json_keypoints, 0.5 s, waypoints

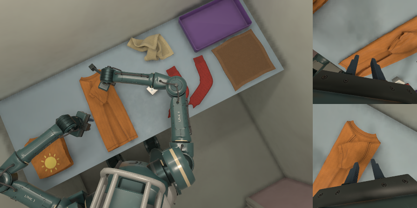R 558 -85 892, 19 16 -97, 66 -75 0, 36. L 393 82 916, -5 -16 -99, 66 -74 9, 35. Base. Camera 199 -188 2061, 12 -6 -99, -45 -89 0
{"right": {"points": [534.6, -105.0, 1008.0, 539.4, -64.5, 891.8, 575.9, -106.3, 892.0]}, "left": {"points": [398.8, 102.1, 1033.8, 411.6, 61.7, 918.2, 374.8, 102.9, 913.0]}, "base": [0.0, 0.0, 0.000]}

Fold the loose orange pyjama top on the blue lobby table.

{"right": {"points": [577.9, -124.4, 999.6, 557.8, -91.0, 882.7, 611.6, -105.0, 882.7]}, "left": {"points": [543.5, 91.9, 1008.2, 565.7, 61.7, 890.9, 512.0, 75.6, 890.3]}, "base": [-0.1, 0.0, 0.000]}
